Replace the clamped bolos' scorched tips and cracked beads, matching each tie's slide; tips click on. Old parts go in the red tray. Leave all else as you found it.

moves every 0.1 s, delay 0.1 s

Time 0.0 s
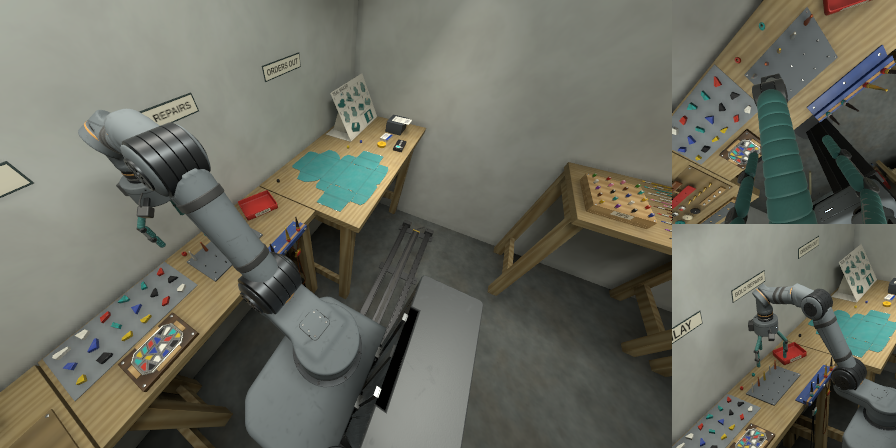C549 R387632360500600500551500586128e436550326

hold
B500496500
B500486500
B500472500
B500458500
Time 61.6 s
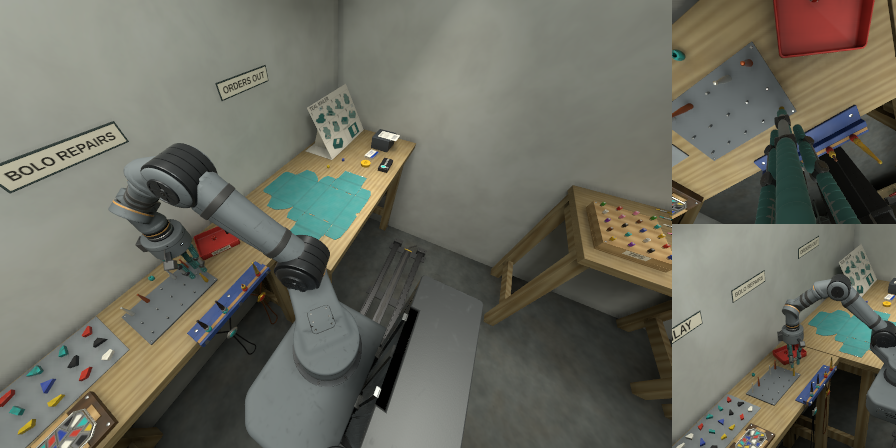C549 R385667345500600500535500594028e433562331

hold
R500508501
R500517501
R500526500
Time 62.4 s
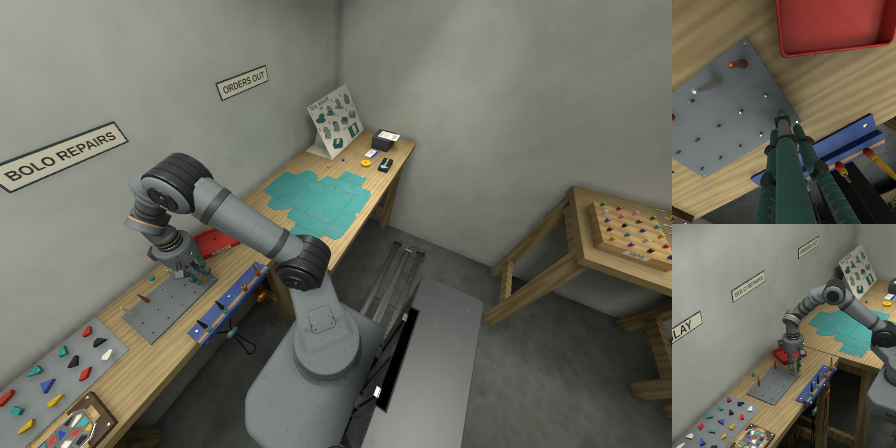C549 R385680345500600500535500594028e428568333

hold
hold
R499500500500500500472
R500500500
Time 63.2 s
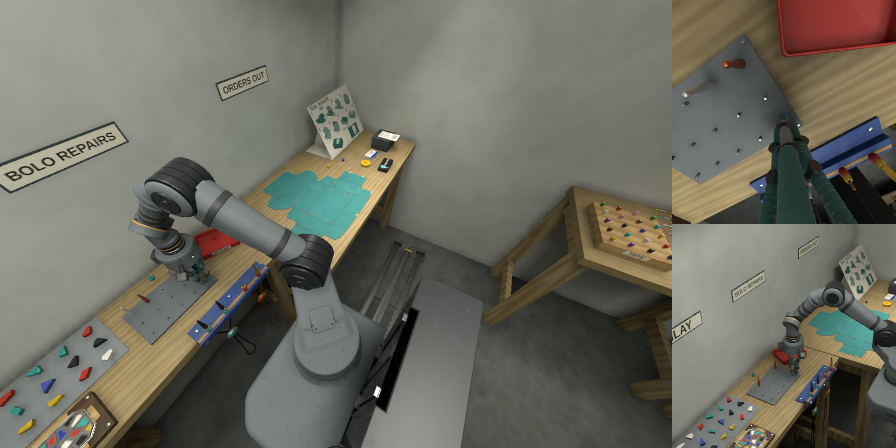C549 R385683345500600500535500594012e428570333

hold
hold
hold
hold
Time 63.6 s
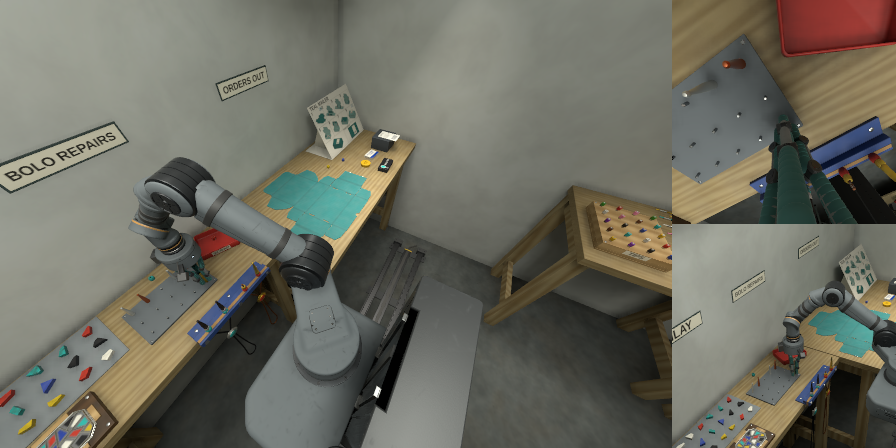C549 R385683345500600500535500594011e428570333

R500489500
R503478499
R516471496
R531469492
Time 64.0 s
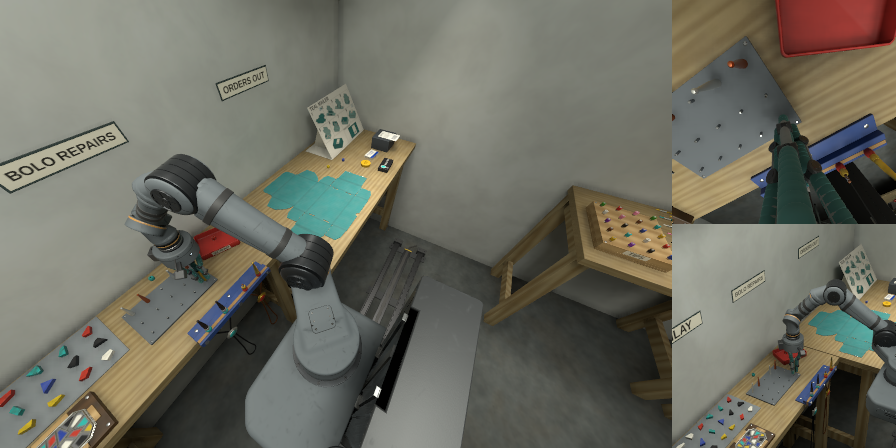C549 R385678345500600500535500594011e430567333

R543472489
R549477487
R550480487
R549482487
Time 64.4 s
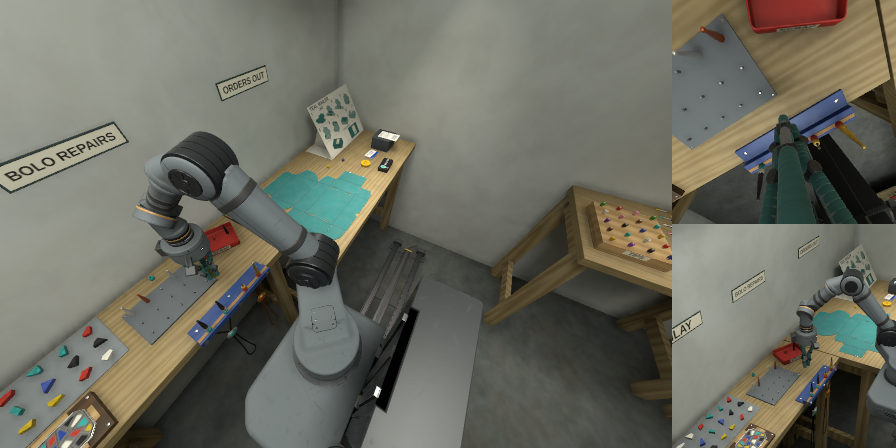C549 R402666341499600501535499594011e448554329

R545487488
R538494490
R522505494
R508513498
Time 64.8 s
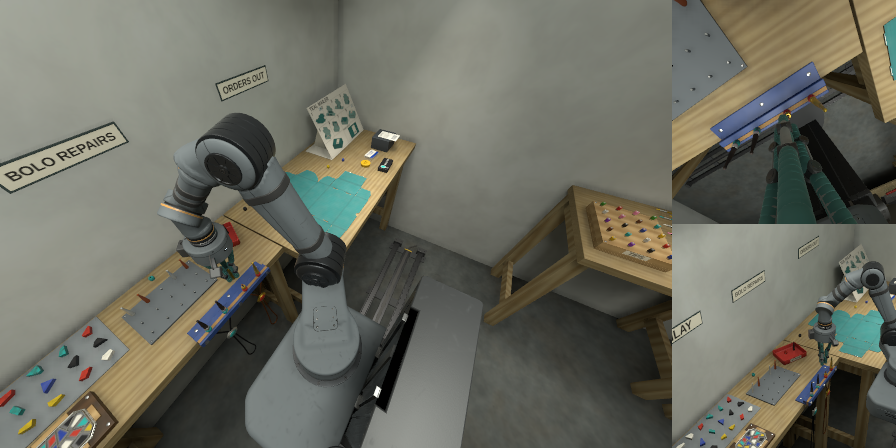C549 R421660336499600501534499594011e465547326

R501511500
hold
hold
hold
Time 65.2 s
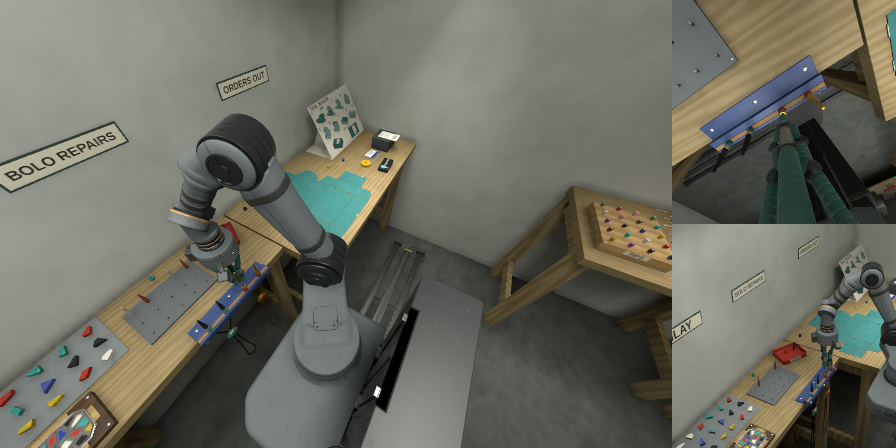C549 R423664335500600500535500594011e464547327

R500500500
hold
hold
R500506499
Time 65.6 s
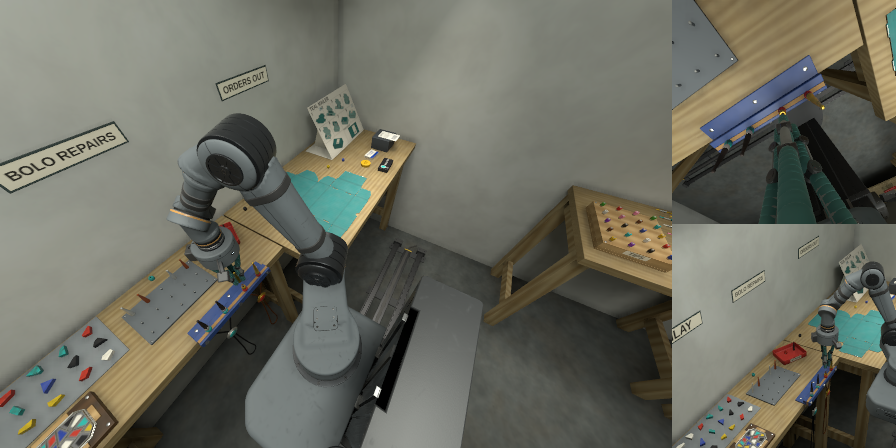C549 R423663335500600500535500594011e464547327

R500513499
R499514500
R500512500
R500512500
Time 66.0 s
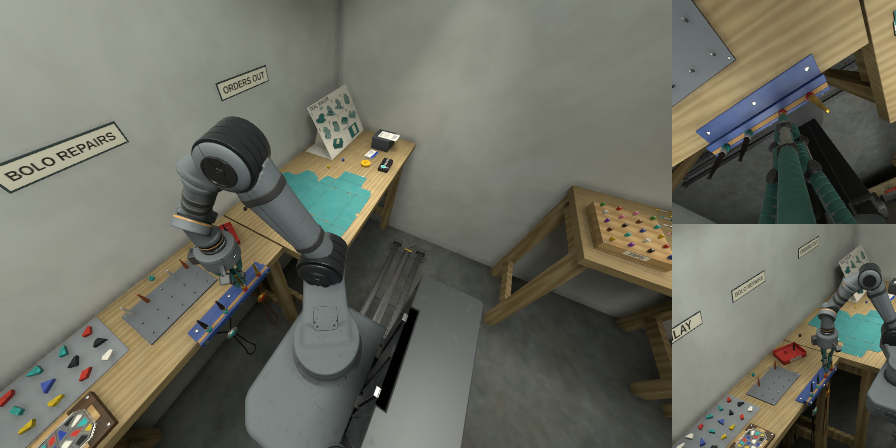C549 R423668335500600500535499594011e461549327

R500512500
R499512500
R499512500
R499510500
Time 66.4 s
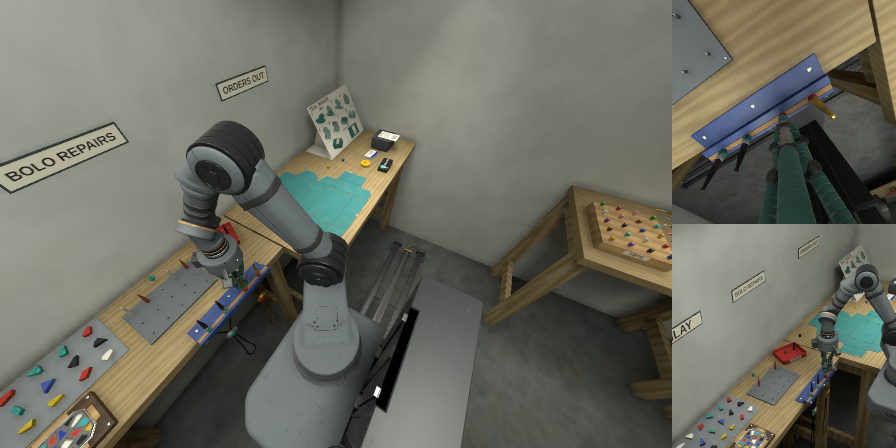C549 R423672335500600501535499594011e458551328

hold
hold
R499503500
R499499500
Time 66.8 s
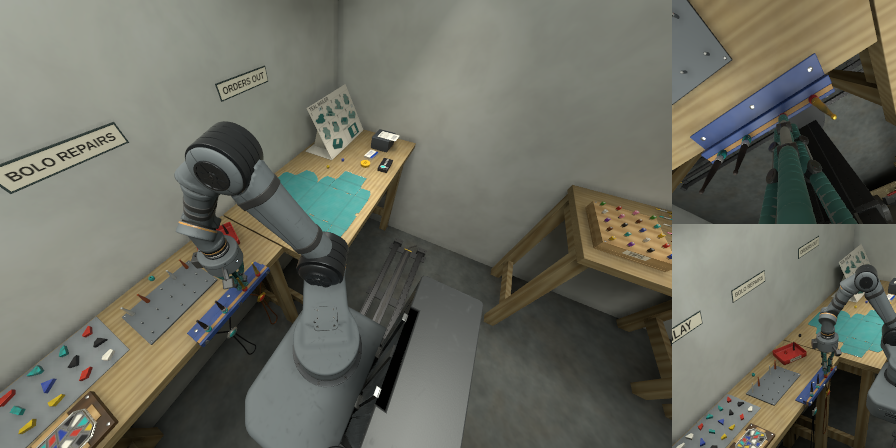C549 R423672335500600501535499594011e457551328

R499498500
hold
hold
R499498500500500500517
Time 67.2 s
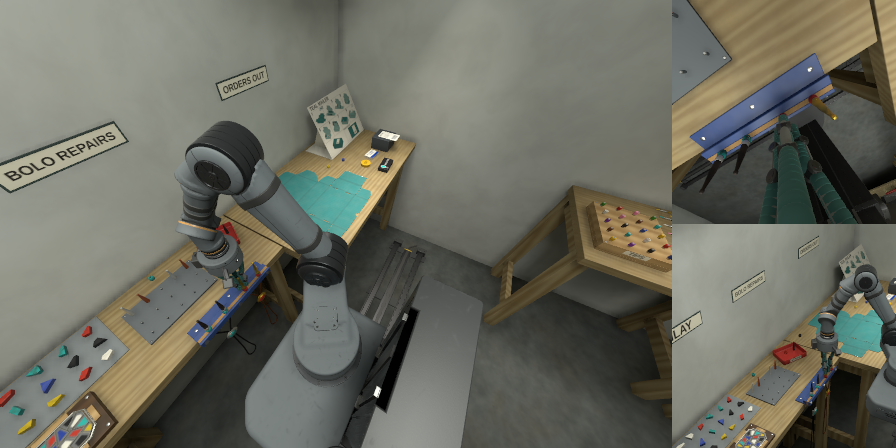C549 R423672335500600500535499594011e458551328

hold
hold
hold
R501500500
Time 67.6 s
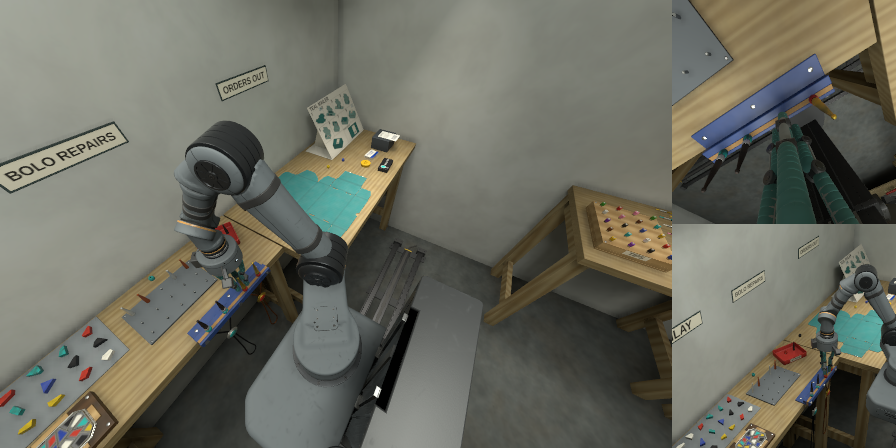C549 R423672335500600500535499594024e458551328

hold
R501494500
R500485500
R500474500
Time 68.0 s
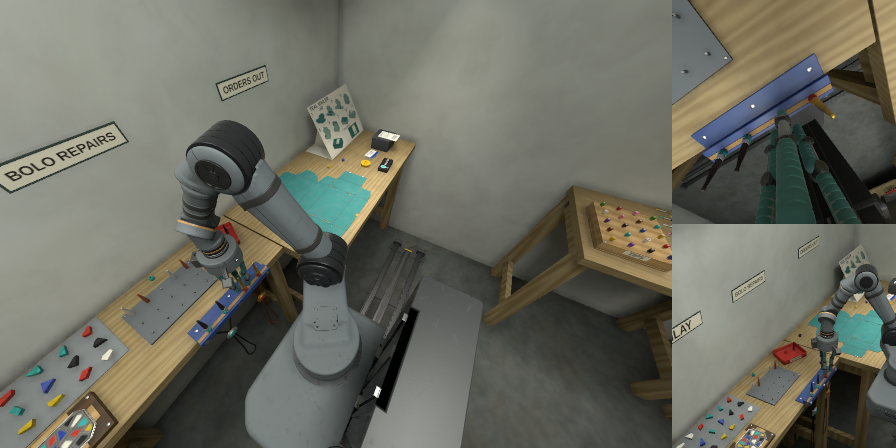C549 R423670335500600500535499594028e459550327

R500465500
R497466495
R492472486
R485483475
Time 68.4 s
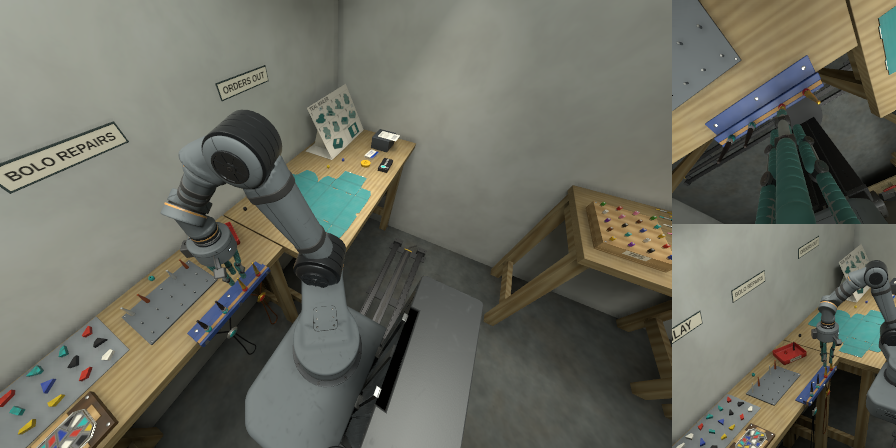C549 R422657334500600500535500594028e467545325

R478494463
R477507463
R483519473
R491528485
